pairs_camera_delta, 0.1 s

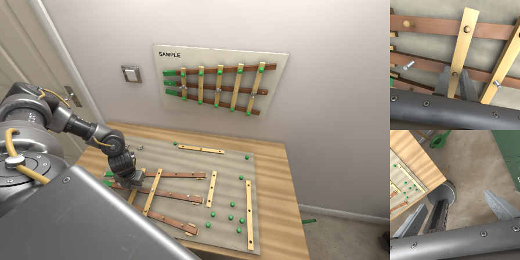R 519 119 221, 0 69 73, 84 39 -37, 110. L -266 256 780, 0 69 73, 99 12 -12, 19. Base. Head 33 47. Camera 781, 0 -69 -73

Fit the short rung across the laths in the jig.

R: position x=+0 y=+0 z=+0 | L: position x=+0 y=+1 z=+1 grip=+14 | base forward=+0 left=+0 turn_left=+0.0
